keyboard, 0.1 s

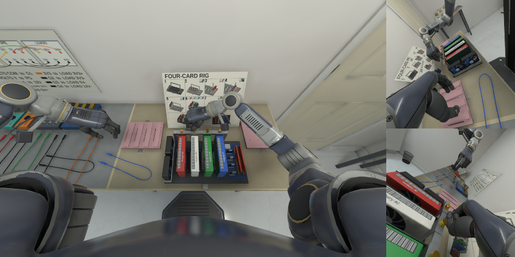R -12 524 337, -26 97 1, -97 -26 0, 0, tips 33 66 102, 20 42 63, 5 40 64, -10 37 59, -22 37 55. L -332 438 247, 0 100 0, -98 0 -18, 39, tips 15 -20 124, 23 -73 125, 7 -74 125, -10 -40 66, -21 -39 59. Base. Head 0 57. Camera 645, 0 84 54, 100 0 0

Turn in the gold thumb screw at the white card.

R> d7 L> x1
